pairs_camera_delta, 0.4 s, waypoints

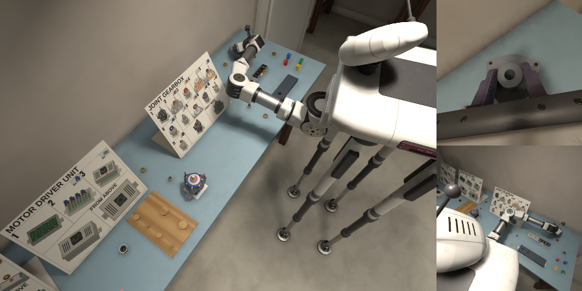R 116 -580 1601, -37 -25 90, 88 -40 25, 41. Base. Camera 1968, -1 -53 -85

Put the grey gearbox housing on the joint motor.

position x=+2 y=-28 z=-44 rotation rx=+0.1 ry=+0.0 rz=+0.0 grip=-10 | base forward=+0 left=+0 turn_left=+0.0
